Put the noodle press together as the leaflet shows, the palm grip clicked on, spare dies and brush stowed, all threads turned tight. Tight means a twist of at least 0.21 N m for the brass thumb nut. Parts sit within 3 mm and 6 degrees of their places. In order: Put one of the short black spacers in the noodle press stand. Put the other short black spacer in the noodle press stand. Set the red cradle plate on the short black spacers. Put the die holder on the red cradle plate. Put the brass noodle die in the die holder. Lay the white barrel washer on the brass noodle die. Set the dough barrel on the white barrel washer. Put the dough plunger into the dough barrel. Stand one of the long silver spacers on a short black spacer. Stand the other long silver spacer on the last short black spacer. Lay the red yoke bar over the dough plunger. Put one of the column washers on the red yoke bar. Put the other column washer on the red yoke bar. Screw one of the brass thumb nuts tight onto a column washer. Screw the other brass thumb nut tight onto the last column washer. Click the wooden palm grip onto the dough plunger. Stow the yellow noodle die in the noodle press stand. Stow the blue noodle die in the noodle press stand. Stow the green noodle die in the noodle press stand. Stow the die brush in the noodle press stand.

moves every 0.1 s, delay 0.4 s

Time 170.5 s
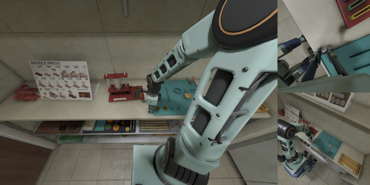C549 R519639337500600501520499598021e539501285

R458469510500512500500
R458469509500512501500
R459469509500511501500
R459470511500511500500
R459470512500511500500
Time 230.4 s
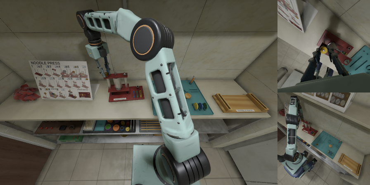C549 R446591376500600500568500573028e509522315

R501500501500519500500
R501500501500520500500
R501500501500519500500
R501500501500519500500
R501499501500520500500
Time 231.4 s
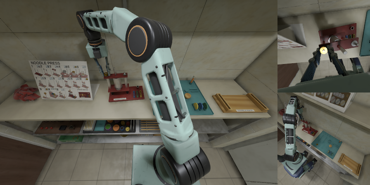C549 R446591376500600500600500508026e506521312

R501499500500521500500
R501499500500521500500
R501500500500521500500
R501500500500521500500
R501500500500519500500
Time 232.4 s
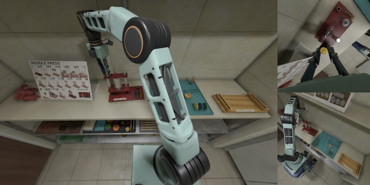C549 R446591377499600501581501442028e505520310

R500498498500502500508
hold
hold
R500499500
R500488500
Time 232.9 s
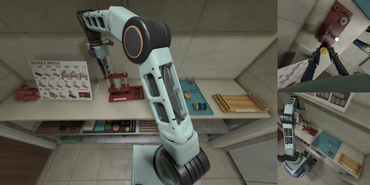C549 R446590376499600501580501439038e505519310

R501479499500499500506
R508480493500496500500
R516487487500492500500
R526498481500487500500
R532508476499483499500
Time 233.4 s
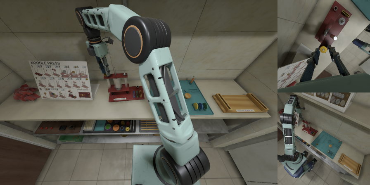C549 R446586376499600501580501440038e504519309

R536513473499482499500
R537515473500481500500
R539515475500481500500
R541516477499482500500
R542517481499482499500
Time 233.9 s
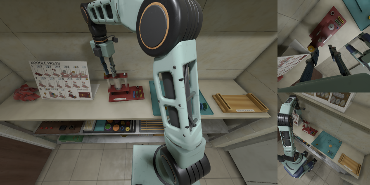C549 R460586365500600501592501462042e516508297

R542518484499482499500
R540517487499482500500
R538516490500482500500
R537515492500482499500
R539516493499481499500
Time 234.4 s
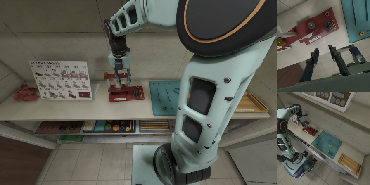C549 R483596353499600501600501496042e527500281

R541517495499481499500
R541518496500482499500
R540517496500482499500
R539516496500482499500
R536516496500482500500
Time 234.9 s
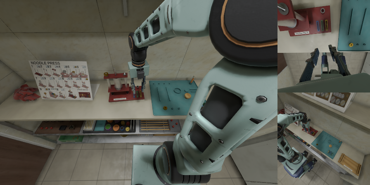C549 R504605348499600500595501531042e531498273

R535515496500482500500
R533514496500482499500
R533514496500483499500
R538517494500485499500
R543520492500487499500
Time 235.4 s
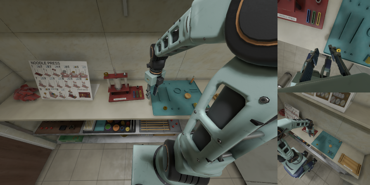C549 R525614346499600501579500562042e534498272

R539524491500488499500
R529527492500489500500
R516527495500493500500
R505523498
R500513500
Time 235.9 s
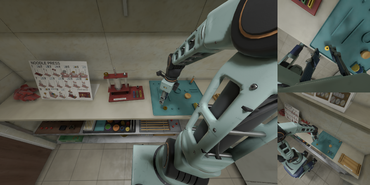C549 R544623343500600500560500580042e537498274

R499504500
hold
hold
R500510500
R500520500
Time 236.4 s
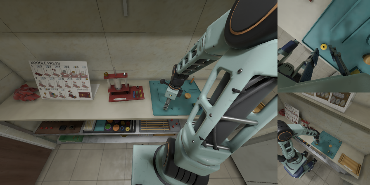C549 R550634341500600500553500585042e541500282

R500521501
R500516501
R500508500501500499500
hold
hold
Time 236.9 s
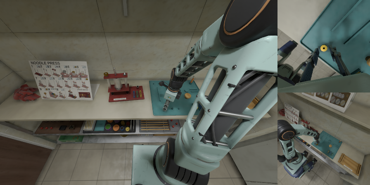C549 R550641341500600500553500585042e543502287

R500500500500500500480
hold
hold
hold
hold
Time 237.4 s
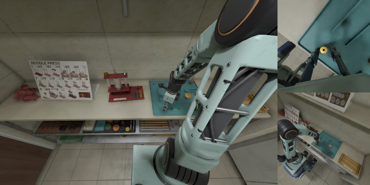C549 R550643341501600501553499585042e543503289

R500500500500500500493
R500500500500500500504
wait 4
R499491500
R497481502500499500500
R490477510500494500500
R481478518500489500500
R473478525499485500500
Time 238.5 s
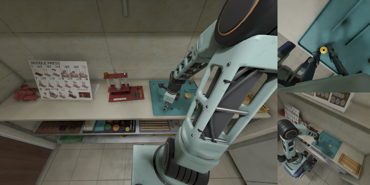C549 R550643341501600501553499585028e543503289

R469476529500483500500
R466475531500483501500
R465475529500483501500
R465475526500483500500
R466475523500484500500
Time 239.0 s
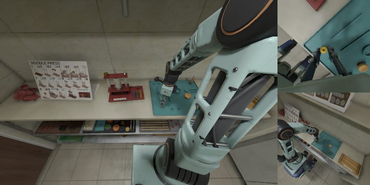C549 R543631348501600501540499592028e540501285

R467476521500483501500
R468476520500482501500
R467476519500482500500
R465475519501482500500
R465474519501482501500
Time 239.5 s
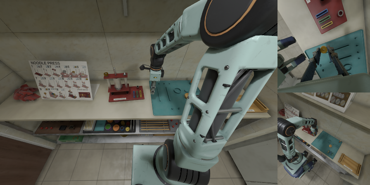C549 R522616365501600500505500600028e536503290

R465474517500482501500
R467476516500482500500
R470478514500482500500
R470478511500484501500
R470478509500485500500
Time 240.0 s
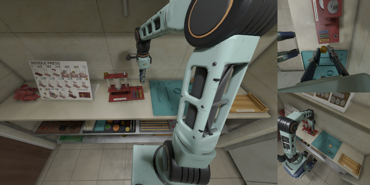C549 R503601375500600501470499595028e533506298

R468476502500486500500
R468476496500487500500
R477486493501491500500
R486498494500495501500
R495502497500498501500
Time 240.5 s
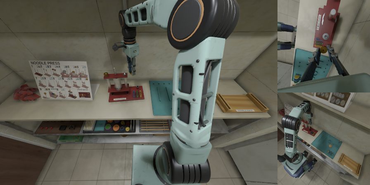C549 R487590381500600500444500583028e528510305

R499500499
hold
R500500500
hold
hold
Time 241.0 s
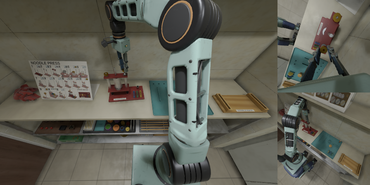C549 R477584379500600501432500573028e525511305

R500501500
R500503500
R500505500
R500505500
R500505500
R500505500
R500504500
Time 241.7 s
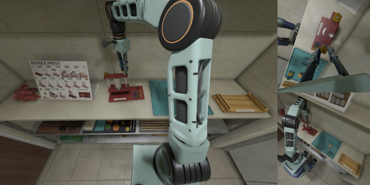C549 R477585379500600501432499573028e525511305

R500504500
R500505500
R500505500
R500504500
hold
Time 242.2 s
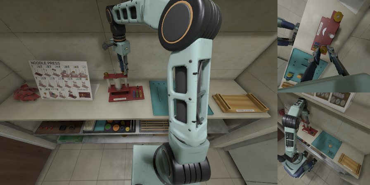C549 R477588379500600501432499573028e525511306

hold
R500502500500523500500
R500502500500546500504
R500502500500553500500
R500502500500554500500
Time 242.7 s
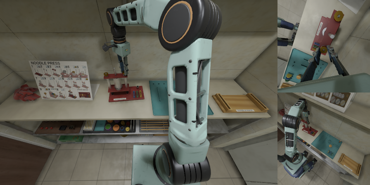C549 R477589379500600501432499573028e525511306

R500502500500554500500
R500502500500555500500
R500502501500555500500
R500502501500555500500
R500502501501554500500
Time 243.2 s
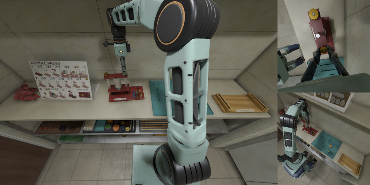C549 R477589379500600501510499600027e521510304

R500502501501554500500
R501502501500555500500
R501502501500555500500
R501502501501555500500
R501502501500554500500
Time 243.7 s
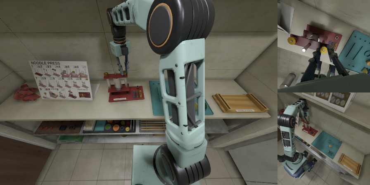C549 R477589379500600500586500552027e518510302

R501502501500554500500
R501502501500555500500
R501502501500555500500
R501502501500555499500
R501502501500554499500
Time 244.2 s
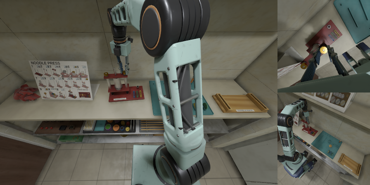C549 R477589379499600500583501444027e513510300

R502502501501555500500
R502502501501555500500
R501502501500550499511
R501502501500531499500
R501501500500511500500
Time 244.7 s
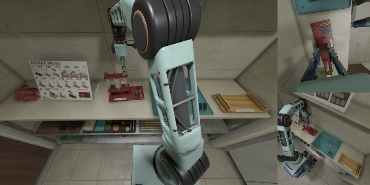C549 R476589379499600500494500400027e509510298

hold
R500500500
hold
hold
hold
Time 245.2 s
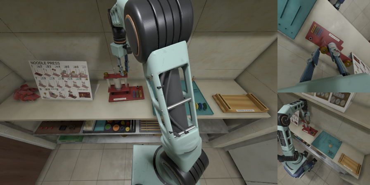C549 R477590379499600500440500420038e507510297

R500500500500478500500
R500500500500456500500
R500499500500448500500
R500499500500447500500
R500499500500448500500
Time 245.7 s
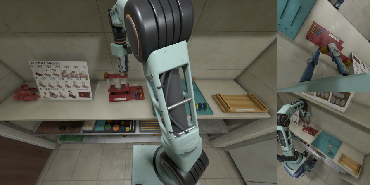C549 R477590379499600500451500413038e508510297

R500500500500447500500
R500500500500448500500
R500500500500447500500
R500500500500447500500
R500500500500448500500
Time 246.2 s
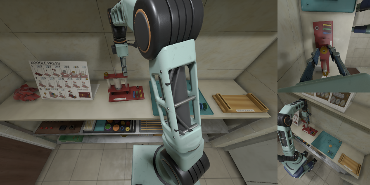C549 R477590379499600501538501407038e511510299

R500500500500448500500
R500500500500448500500
R500500500499447499500
R500501500499447499500
R500501500500448500500
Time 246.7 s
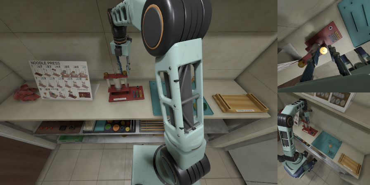C549 R477590379499600501600501492038e516509300

R500500500500447500500
R500499500500447500500
R500500500500448500500
R500500500500448500500
R499500500500447500500
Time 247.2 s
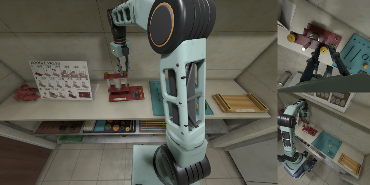C549 R477590379500600501567500574038e519510302

R500500501500447500500
R500500500499448500500
R500500500500448500500
R500501500500447500500
R500500499500447500500e511504507
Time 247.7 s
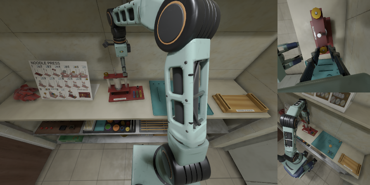C549 R477590379500600501473499596038e523511304

R500500500500451500500
R501500500500470500500
hold
hold
R499500500500500500485
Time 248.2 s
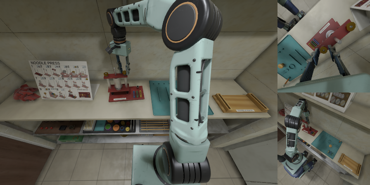C549 R477589379500600501404499529038e527512308

hold
R500500500
hold
hold
R500500500500501500493
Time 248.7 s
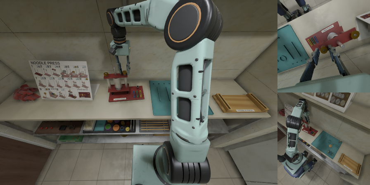C549 R477589379500600501401500512034e529513309

R500500500500504500504
R501500500500522500500
R501500500500542500500
R500500500500552500500
R500500500500553500500
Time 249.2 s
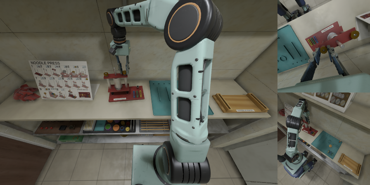C549 R477590379500600501401500513029e529513309

R500500500500552500500
R500500500500553500500
R500500500500552500500
R500500500500552500500
R500500501500553500500
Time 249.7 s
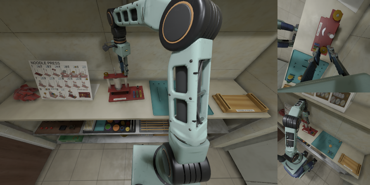C549 R477590379499600501443499582029e525511306

R500500501500553500500
R500500501500553500500
R500500501500553500500
R501500501500553500500
R501500501500553500500
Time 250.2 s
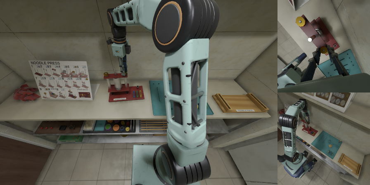C549 R477590379499600500548500588029e520510303

R501500501500553500500
R501500501500553499500
R501500501500552499500
R501500501501553500500
R501500501501553500500
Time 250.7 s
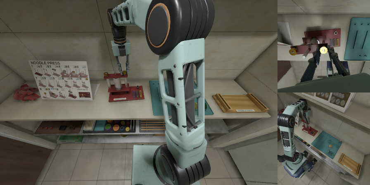C549 R477590379499600500599501516029e517510302

R501500501500553500500
R501500501500553500500
R501500501501552499500
R501500501500553499500
R501500501500553500500
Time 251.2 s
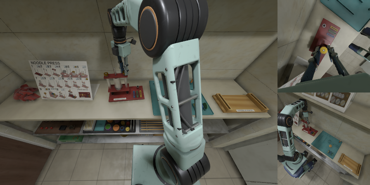C549 R477590379499600500566501425029e513510300

R501500501501552500500
R501500500501549499510
R501500500500530499509
R501500500500510500500
R500500500
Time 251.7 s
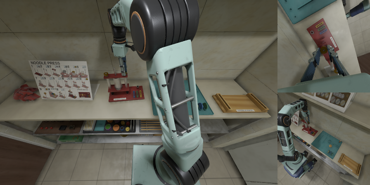C549 R476590379499600501463500407029e509510298

hold
hold
R500500500500478500500
R500500500500455500500
R500500500500448500500
R500500500500448500500
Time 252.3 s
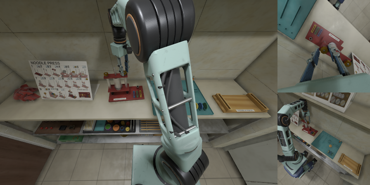C549 R477590379499600501440500420038e507510297

R500500500500448500500
R500500500500448500500
R500500500500448500500
R500500500500447500500
R500500500500447499500
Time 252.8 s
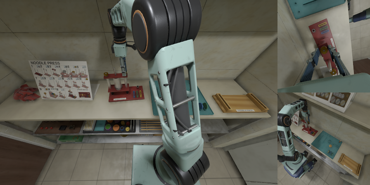C549 R477590379499600501519501402038e511510299

R500500500500447500500
R500501500499448500500
R500500500499448500500
R500500500500447500500
R500500500500448500500
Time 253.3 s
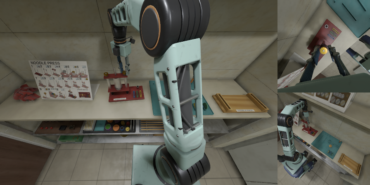C549 R477590379500600501593501464038e515510300

R500500500500448500500
R500500500500447500500
R500500500500448500500
R500500500500447500500
R500500500500448500500
